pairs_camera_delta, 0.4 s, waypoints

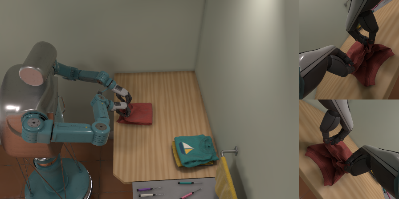R -152 97 1864, 24 69 69, 93 -38 5, 0, tips 16 43 123, 21 56 125, 4 53 124. L -151 19 1942, 24 69 69, -92 -6 38, 0, tips 17 -41 123, 22 -57 125, 4 -55 124. Base. Camera 2220, 2 -71 -71

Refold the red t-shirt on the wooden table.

R: position x=-5 y=+2 z=+2 thumb thumb_x=+1 thumb_y=+13 thumb_z=-5 index index_x=-1 index_y=-12 index_z=-5 middle middle_x=+0 middle_y=-3 middle_z=-1 | L: position x=-5 y=+2 z=+3 thumb thumb_x=+0 thumb_y=-13 thumb_z=-5 index index_x=-1 index_y=+13 index_z=-5 middle middle_x=+0 middle_y=+3 middle_z=-1 | base forward=+0 left=+0 turn_left=+0.0
